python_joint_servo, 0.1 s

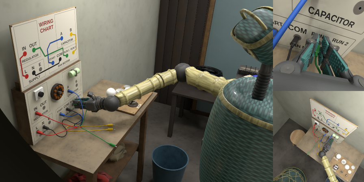R joints 80 36 84 100 2 57 92, 958 -67 77, 96 11 -27, 12 -99 1, 11. Torso joints 568. Camera 15 937 907, 43 -77 -48, -86 -51 5
arm.servo_j([1.397, 0.636, 1.459, 1.738, 0.031, 0.987, 1.607])
arm.gripper.move(0.011)
torso.move(0.568)

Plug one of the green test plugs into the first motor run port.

arm.servo_j([1.397, 0.633, 1.460, 1.733, 0.027, 0.983, 1.609])
arm.gripper.move(0.006)
